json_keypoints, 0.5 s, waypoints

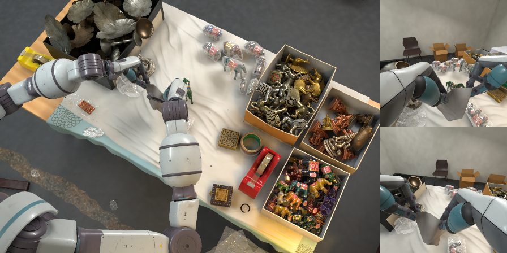R 764 -207 230, -1 50 -87, 100 -1 -2, 0, tips 21 48 155, 25 66 155, 9 56 79. L 763 -103 242, 0 -50 -86, -100 0 0, 0, tips 21 -48 155, 25 -66 155, 9 -56 79. Camera 199 -725 1680, 31 23 -92, 52 -86 -4
{"right": {"points": [765.0, -266.7, 334.0, 753.5, -206.4, 230.4, 773.5, -206.7, 230.0], "thumb": [21.4, 48.2, 154.6], "index": [24.8, 65.7, 155.4], "middle": [8.8, 55.9, 78.5]}, "left": {"points": [762.5, -42.8, 345.4, 752.7, -103.3, 241.7, 772.7, -103.3, 241.8], "thumb": [21.2, -48.3, 154.8], "index": [24.8, -65.8, 155.4], "middle": [8.8, -55.8, 78.6]}}

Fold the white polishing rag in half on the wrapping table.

{"right": {"points": [767.9, -266.4, 301.3, 756.4, -206.1, 197.7, 776.4, -206.4, 197.3], "thumb": [22.4, 67.6, 148.4], "index": [27.8, 47.5, 149.2], "middle": [8.8, 55.8, 78.0]}, "left": {"points": [765.7, -36.8, 314.0, 755.9, -97.2, 210.3, 775.9, -97.3, 210.4], "thumb": [23.3, -69.2, 147.9], "index": [27.7, -48.8, 149.6], "middle": [8.8, -55.7, 79.0]}}
